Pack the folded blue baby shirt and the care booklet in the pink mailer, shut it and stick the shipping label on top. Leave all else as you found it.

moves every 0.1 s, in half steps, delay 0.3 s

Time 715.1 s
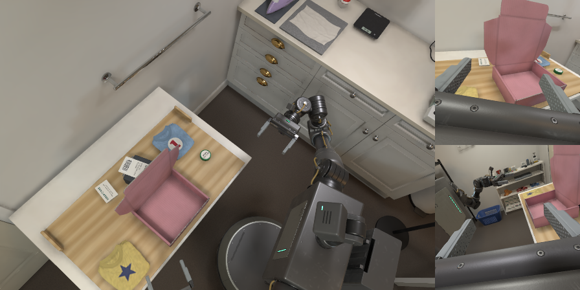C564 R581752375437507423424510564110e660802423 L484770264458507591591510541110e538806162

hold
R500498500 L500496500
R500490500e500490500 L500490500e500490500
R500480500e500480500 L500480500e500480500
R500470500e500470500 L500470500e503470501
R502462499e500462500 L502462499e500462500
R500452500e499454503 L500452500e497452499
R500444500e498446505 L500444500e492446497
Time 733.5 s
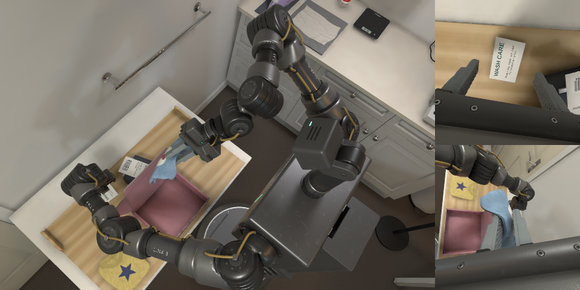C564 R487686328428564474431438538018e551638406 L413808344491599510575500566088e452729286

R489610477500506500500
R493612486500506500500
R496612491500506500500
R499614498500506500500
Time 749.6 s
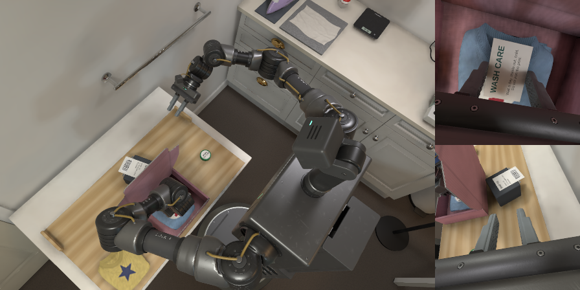C564 R483763412450561439423500563030e579716446 L481817330473594521563500578059e450723289

hold
hold
hold
hold
hold
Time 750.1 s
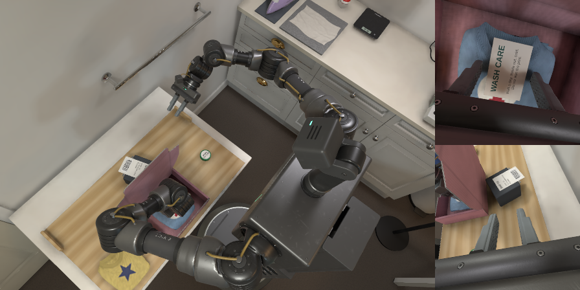C564 R483763412450561439423500563030e579716446 L482817330473594521563500578077e450723288

L499500498
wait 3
L502486499
L502472499
L502454499
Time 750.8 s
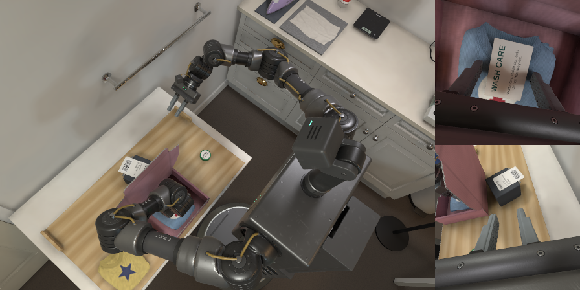C564 R483763412450561439423500563030e579716446 L481817330473594521563500578077e450723288

L502444499
L504432498e496428546
L505424497e500400564
L505418496500500500500e503388561
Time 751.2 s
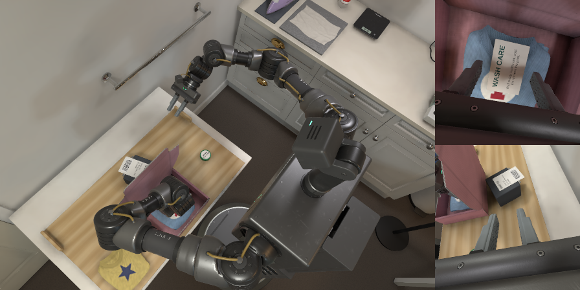C564 R483763412450561439423500563030e579716446 L482811329474594521563500578077e449720290

L505422496e505404542
L503436496e507424528
L499454498e508438521
L500476500
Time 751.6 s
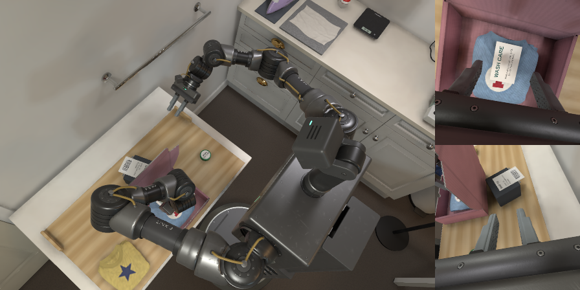C564 R483763412450561439423501563030e579716446 L483796329474594522563500577077e449703300

hold
hold
L500500500
hold
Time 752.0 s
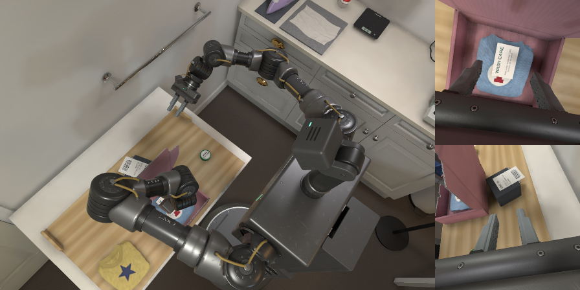C564 R483763411450561439423500563030e579717446 L483788328474594522563500578077e450690304

B496500500
B484500500
B468500501
B454500504
B449499506
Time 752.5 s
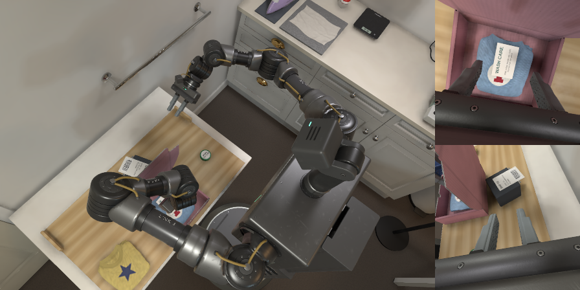C564 R483763412450561439423501563030e580717446 L483788328474594522563500577077e450690304

B451499505
B460499503
B476499501
hold
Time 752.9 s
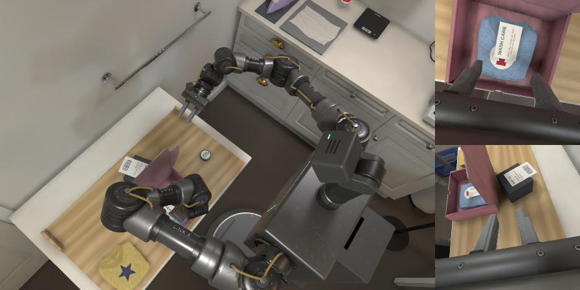C564 R496763402450561439423501564030e593717435 L496788319474594521563500577077e463690294

hold
hold
hold
hold
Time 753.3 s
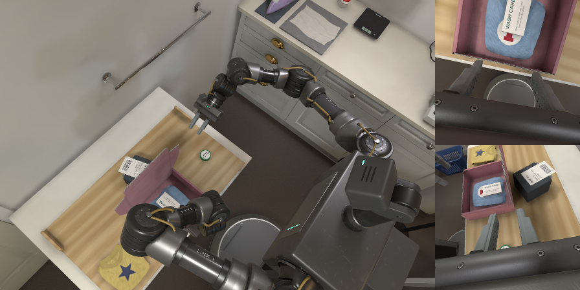C564 R505762392450562439422500563030e601717428 L506787309473594522563500578077e472690285

hold
hold
hold
hold
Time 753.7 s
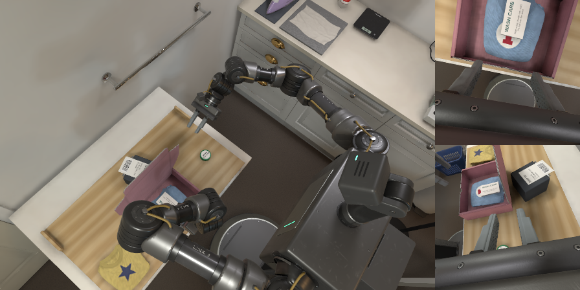C564 R504763393450561439422500563030e600717428 L505787310474594522563500578077e472690286

hold
hold
R506496495498506496494 L488494503501504502460 B500500500
R510494493494512492500 L471488509501510502460
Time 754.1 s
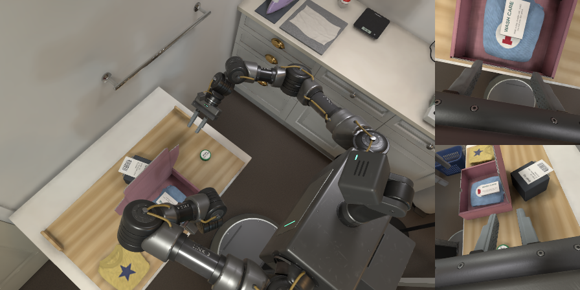C564 R504763394450561439423501563030e601717428 L504788311474594521563500578077e472690286

R519488484486522485500 L443476514504520503460
R528480475480532476500 L420468514506530504460
R536472465475542470500 L402462505509538505470
R542470462470548466500 L396462492511544504500
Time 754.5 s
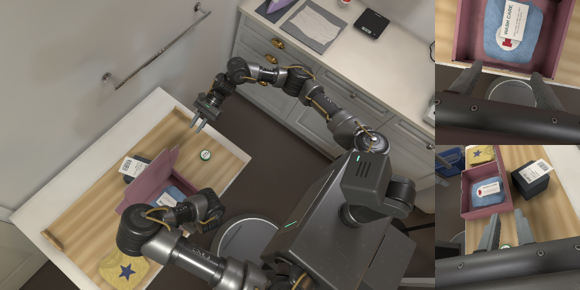C564 R506762393449562440425504566024e602718428 L502786311473594523565500576074e470689282

R543468460466550465500 L393464480513550505500
R542470462461548465500 L396466472514554506500e515506309
R540472463459546464500 L399470464516556506500
R538472464459546464500 L400474459518558505500
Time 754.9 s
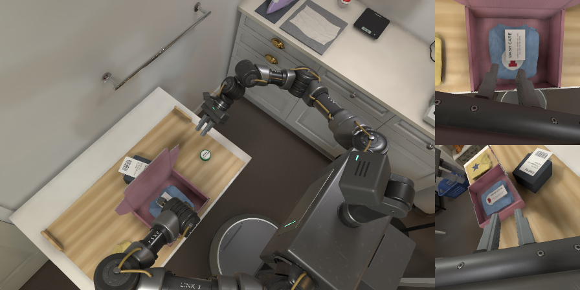C564 R512758387446562444448528581024e611722430 L484780312478592533581499558029e462688249

R532470465459546464500 L405478455521562503500
R528472462454544464500 L409482455523564502500
R523474465452542465500 L418484464525566501500
R518478467452540465500 L425486478526564499500
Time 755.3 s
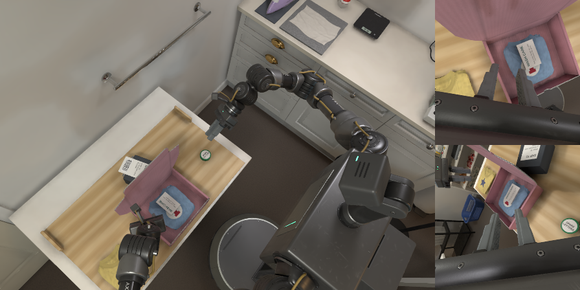C564 R520752380442561446486558580024e617726431 L464774306490587548597498524029e467690215

R511478472451538463500 L435488498529564495500e478496555
R503478474451536463500 L443490516527562491500e467500598
R495482476450534462500 L454490533524554491500
R486484476450534462500 L465492543522544490500
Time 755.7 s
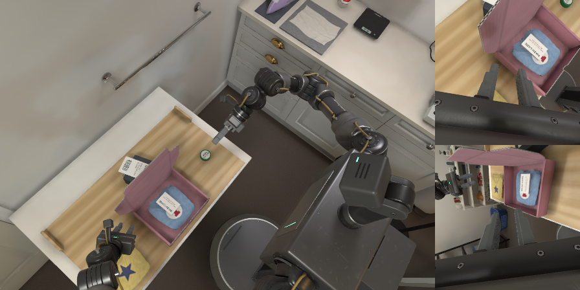C564 R525746372440558445524579557024e620728430 L447770298514578561598498480029e470692207

R475486481452534461500 L478492537516532492500
R468488484451532459500 L488494526509520496500
R458490487451530457500 L495496513504508498500
R448492489452530456500 L498498505502502499500
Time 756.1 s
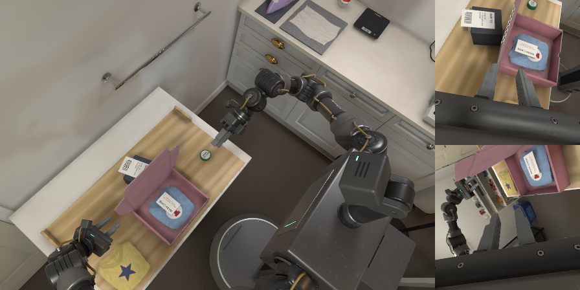C564 R524743367441554441555581520024e617730429 L437769303543565563583499445029e463693228

R433496494456530455500
R420500501458530454500 L499500498
R410502506458532454500
R403506511460532455500
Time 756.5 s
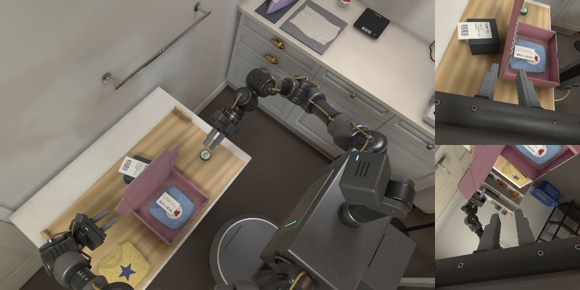C564 R516741365443551436576562480024e609731426 L436768307550561561578500437029e462695238

R406506512467528458500
R415506512473524466500
R438504510482518476500
R461504507490512485500
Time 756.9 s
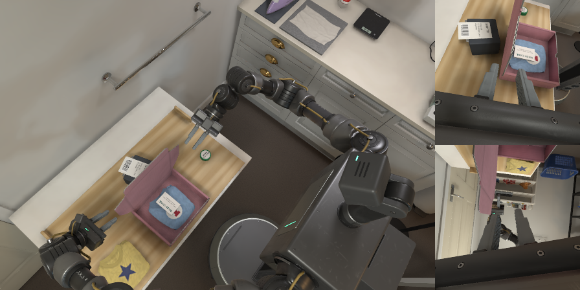C564 R499741365445549433583525450024e594728420 L435768307550561561578500437029e462695238

R483500506497506493500
hold
hold
hold
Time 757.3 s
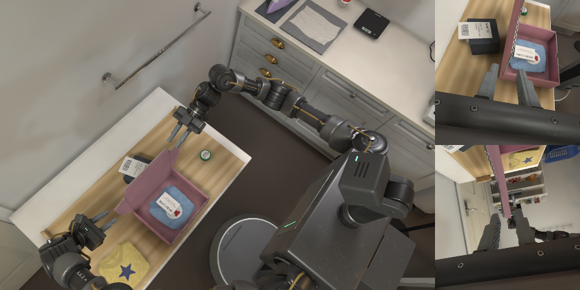C564 R485742367446550432578501438024e582723414 L435768307550561561578500437029e462695238

hold
R491508491 L510508511
R484514481 L520516524
R476524469 L532526538
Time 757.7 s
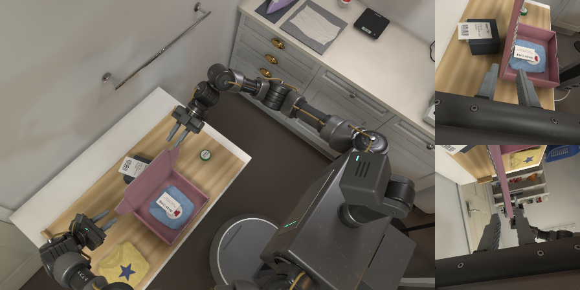C564 R485742368446550433578500437024e581722414 L435768307550561561578500437029e462695238

R469526464 L538530546500500500478
R468530462 L539532550
R472526465500500500483 L537530544
R477522471 L530524534
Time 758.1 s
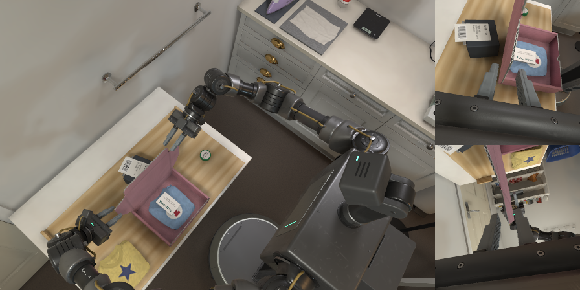C564 R481745363446550433578500437024e579723411 L440771312550561561578500437029e462696239

R484516476501500502500 L524516526
R494506487507500510500
R502502495517500521500 L504502505
R505500497527500534500
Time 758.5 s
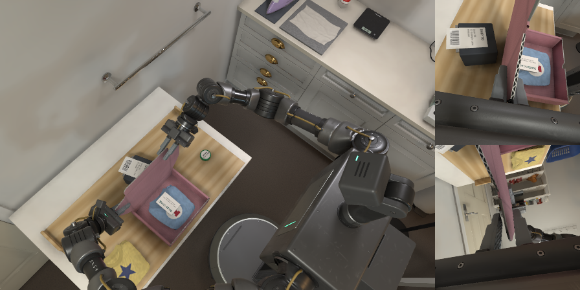C564 R476751357446550432578500437012e574725405 L446777320550561561578500437005e462701241

R507502497534500543500
R507502497539500548500
R506504495539502550500
R505506496539502550500
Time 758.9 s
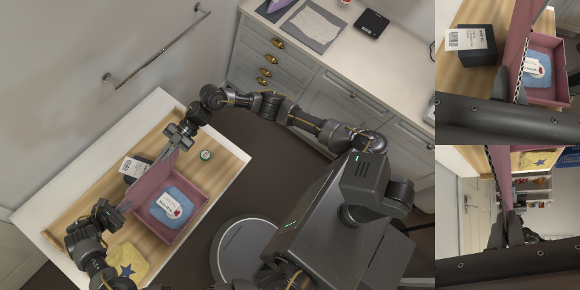C564 R476751355438549439577521439006e577729406 L447778322550561561578500437005e463701242

R503508496539502550500
R504508498539500550500
R504510498539500550500
R502510499539502550500
